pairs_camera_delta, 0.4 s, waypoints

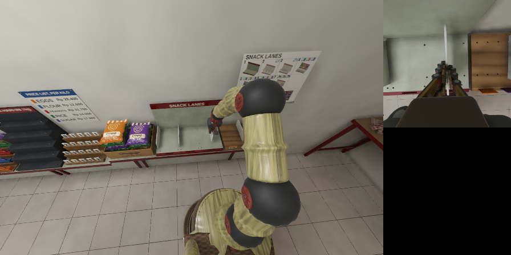R 151 21 993, -1 37 93, 100 -8 4, 4. Base. Head -6 53. Camera 1790, 0 -60 -80

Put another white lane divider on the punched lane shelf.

position x=-83 y=+11 z=+1 rotation rx=+0.0 ry=-0.5 rz=+0.2 grip=-4
